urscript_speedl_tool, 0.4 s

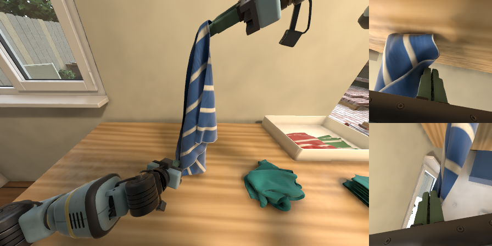R 56 -31 341, -77 41 50, -28 49 -83, 2. L -34 398 334, 33 47 82, -93 1 36, 2. Base. Head 0 32. Camera 1275, 0 53 85, 100 0 0

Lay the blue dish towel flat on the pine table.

speedl(in_tool([0.001, 0.001, -0.001, 0.00, 0.01, 0.00]), a=5) # right
rq_move(255) # right
speedl(in_tool([-0.002, 0.005, -0.005, 0.00, 0.01, 0.02]), a=5) # left
rq_move(255) # left
set_base([0.000, 0.000, 0.000])
set_head([0.00, 0.00])
